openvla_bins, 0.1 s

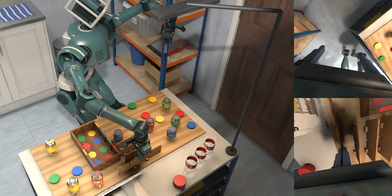R -31 297 1508, -3 74 67, -58 -56 60, 3. L 138 -336 1942, -4 74 67, -32 62 -71, 110. Base. Camera 1292, 4 -74 -67

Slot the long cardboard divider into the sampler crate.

129 120 120 128 128 128 0 128 128 128 128 128 128 255 128 128 128
